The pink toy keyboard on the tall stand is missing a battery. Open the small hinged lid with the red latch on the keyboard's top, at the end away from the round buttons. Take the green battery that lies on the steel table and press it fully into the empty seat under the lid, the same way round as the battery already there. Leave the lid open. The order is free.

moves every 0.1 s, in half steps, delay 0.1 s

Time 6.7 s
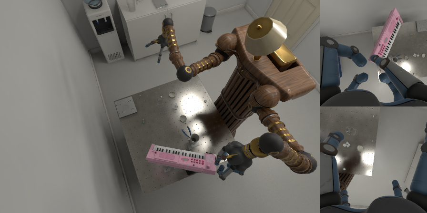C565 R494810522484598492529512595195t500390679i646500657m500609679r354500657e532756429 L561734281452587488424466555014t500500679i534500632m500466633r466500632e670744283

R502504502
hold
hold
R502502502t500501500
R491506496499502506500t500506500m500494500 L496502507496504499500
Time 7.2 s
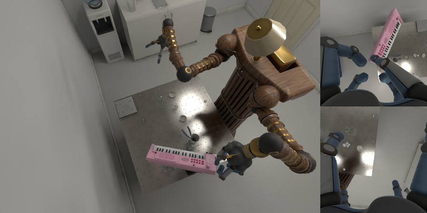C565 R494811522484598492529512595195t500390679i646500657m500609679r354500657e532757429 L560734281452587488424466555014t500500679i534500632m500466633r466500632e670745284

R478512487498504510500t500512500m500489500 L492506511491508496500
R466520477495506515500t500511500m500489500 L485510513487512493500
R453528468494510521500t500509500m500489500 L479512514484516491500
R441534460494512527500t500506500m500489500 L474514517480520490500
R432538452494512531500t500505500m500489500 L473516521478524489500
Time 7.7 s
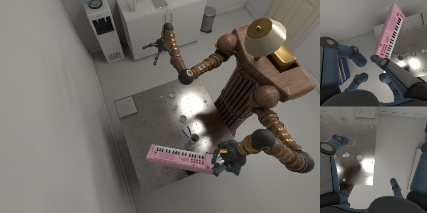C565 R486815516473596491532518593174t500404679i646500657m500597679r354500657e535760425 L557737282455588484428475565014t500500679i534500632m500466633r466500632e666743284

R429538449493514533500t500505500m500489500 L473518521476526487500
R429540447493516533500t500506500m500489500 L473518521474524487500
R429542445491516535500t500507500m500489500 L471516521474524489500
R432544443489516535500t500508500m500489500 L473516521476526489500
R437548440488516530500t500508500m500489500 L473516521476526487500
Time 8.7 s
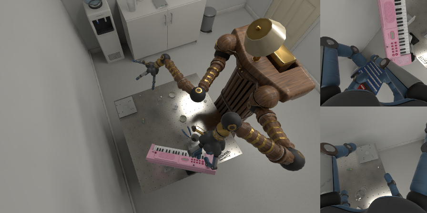C565 R448841481426567491543557570115t500427679i646500657m500561679r354500657e556781403 L540748291463584461470529591014t500500679i534500632m500466633r466500632e653738286

R504556427470518496500t500511500m500487500e539490479 L473516523476526487500
R512556429471518490500t500512500m500487500e531480488 L471518523476526487500
R512558429475518485500t500512500m500487500e526474491 L471520521478524485500
R509558426477518481500t500513500m500487500e519466496 L469518520478524485500
R505558424482516476500t500513499m500487499 L469520522476526485500
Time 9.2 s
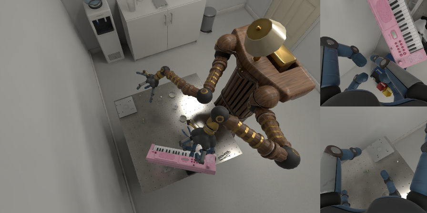C565 R449857460429569486558568544079t500444679i646500657m500542679r354500657e566777398 L532753295464580452497551586014t500500679i534500632m500466633r466500632e646736288

R501556425487516471500t500513499m500486499 L469520524477526483500
R496554430492514468500t500513500m500488500 L467520524479526484500
R491552433497512467500t500511500m500495500 L465522523481526482500
R488546438501510465500t500511500m500496500 L465524523481524482500
R485542442503510464500t500512500 L465522523480524480500e445518501
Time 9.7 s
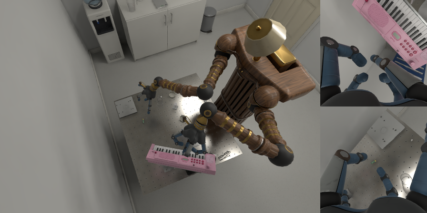C565 R448873440449585488581552528043t500464679i646500657m500527679r354500657e565768400 L523759300463575445527565571014t500500679i534500632m500466633r466500632e638733291

R485542444505510464500t500502499i500500501m500494498r500500501 L464522525480524480500e433534497
R484544446507508465500t500508495i497500503m500484492r503500503 L460526525482524478500e440522504
R486548448507508465500t500504500i500500501m500499500r500500501 L460526525484524476500
R486550450505508466500t500506498i498500502m500494497r502500502 L462524527484522476500
R487556454504508468500t500511495i495500504m500487492r505500504 L462524527484522476500
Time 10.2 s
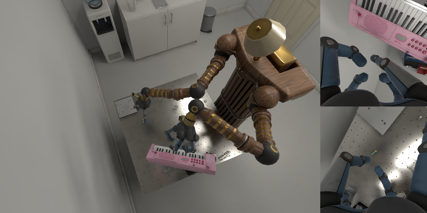C565 R444887424479598496595521523023t500475677i645500658m500518676r355500658e554773406 L512767306466573440555567550014t500500679i534500632m500466633r466500632e624736293

R486560458504508470500t500499502i501500499m500506503r500500499 L462522525484520476500
R490566469502504478500t500499502i503500498m500503502r498500498 L462524525485520474500
R495566483498502487500t500502499i502500498m500498499r498500498 L460526525487520473500
R502558492497502495500t500498502i504500496m500507503r494500494 L460526525487518473500
R504546499r497500497 L460526525485518473500
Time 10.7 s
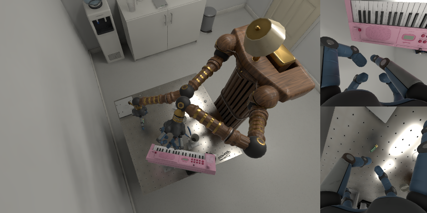C565 R441904415500600500598500518015t500480675i643500660m500514674r361500664e539793415 L500774312472571436578556528014t500500679i534500632m500466633r466500632e610734301

R504532501i503500497r496500497 L458528524486520471500
R502520502 L456530524487520471500
L455534522487520473500
R501502504r495500496 L451538519487518475500
Rr495500496 L453540511488516479500e439536531
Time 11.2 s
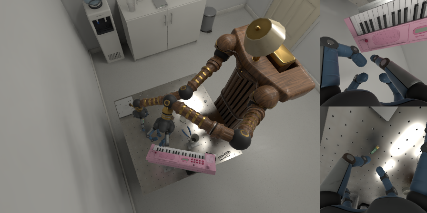C565 R441911415500600500598500518029t500475679i646500657m500524679r359500662e538798417 L488784317480569431594534506014t500500679i534500632m500466633r466500632e594735311

Rr496500496 L457544502491512484500
L465542491496508491500
Rr497500497 L476534485
Rr497500497 L489524485
L493514493500500502500
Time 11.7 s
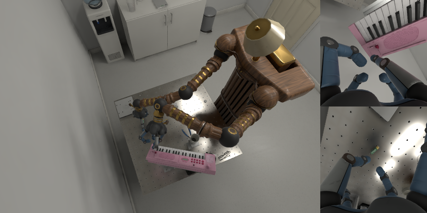C565 R441911415500600499598500518029t500475679i646500657m500524679r357500661e538798417 L478795315482568428597523497014t500500679i535500632m500466633r466500632e584742316

Rr495500496 L496506497
L500500502
Rr496500496
Rr499500499
hold
hold
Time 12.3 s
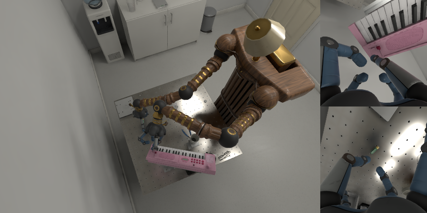C565 R441911415500600500598500518029t500475679i646500657m500524679r353500657e538798417 L477796314482567428597524497014t500500679i535500632m500466633r466500632e583744316

L503498505
R503496505 L505496507
hold
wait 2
L502500502
L503510495
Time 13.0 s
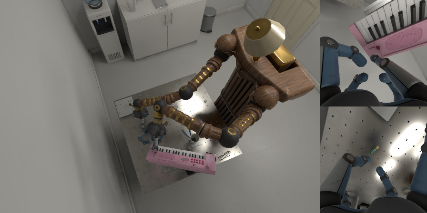C565 R441911415500600499598500518029t500475679i646500657m500524679r354500657e538798417 L477796314482567428597524497014t500500679i535500632m500466633r466500632e583743316

L507520487
L509522485
L506516489
L507508497
L508502502
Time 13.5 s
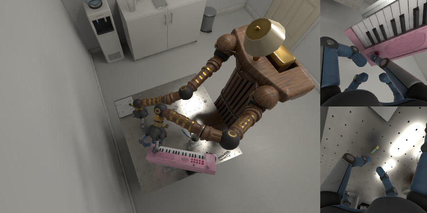C565 R441911415500600500598500518029t500475679i646500657m500524679r354500657e538798417 L478801311482567428597523497014t500500679i535500632m500466633r466500632e584745314

L511498504
L516498503
L516498501
L512496502
L507496504
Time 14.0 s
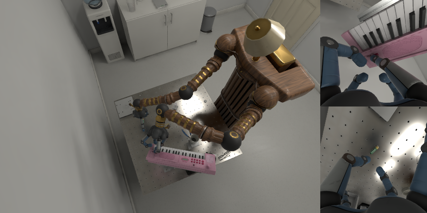C565 R441911415500600499598500518029t500475679i646500657m500524679r354500657e538798417 L481801310481567428597524497014t500500678i535500632m500466633r466500632e587745312

L503496505
L496494507498500500500t500503502
L489494514t500503502
L487496526
L487500534t500499499
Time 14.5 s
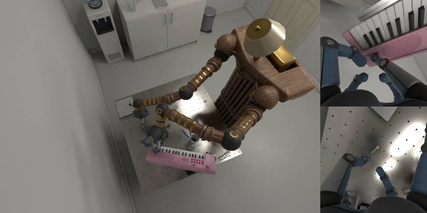C565 R441911415500600500598500518029t500475679i646500657m500524679r354500657e538798417 L481801311481567428597523497015t500500679i535500632m500466633r466500632e586744313

L492502531t500499499
L498502520
L502502509
R504498501
hold
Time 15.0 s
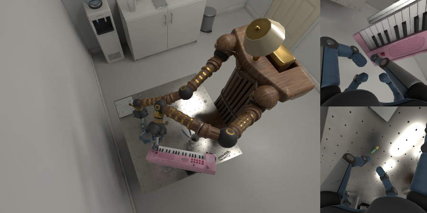C565 R441911415500600499598500518029t500475679i646500657m500524679r354500657e538798417 L478802317481567428597523497014t500500679i535500632m500466633r466500632e582745316

hold
L502506500
L503512495
L504512493
L503508495502500500500
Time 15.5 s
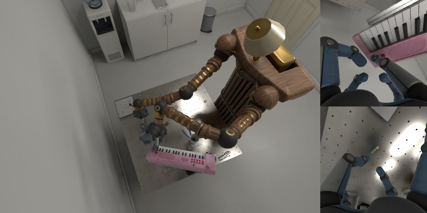C565 R441911415500600499598500518029t500475679i646500657m500524679r354500657e538798417 L478803316481567428597523497014t500500679i535500632m500466633r466500632e582746315

L503504496
L503498496
L501494496
L500494498
L500492502e489512502
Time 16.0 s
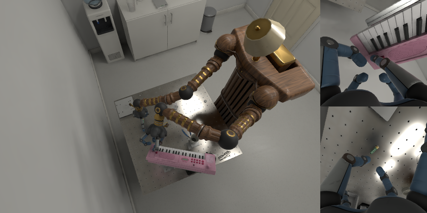C565 R441911415500600499598500518029t500475679i646500657m500524679r354500657e538798417 L478804314481568429597523497014t500500678i535500632m500466633r466500632e583746314

L501490504
L503484507
L504478511
L504472511
L502472511
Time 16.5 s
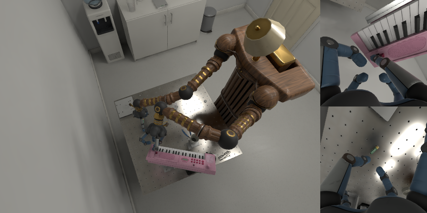C565 R441911415500600500598500518029t500475679i646500657m500524679r354500657e538798417 L478801315481568429597523497015t500500679i535500632m500466633r466500632e583746315

L504488513
L504508513
L503522505
L501522494
L499512485
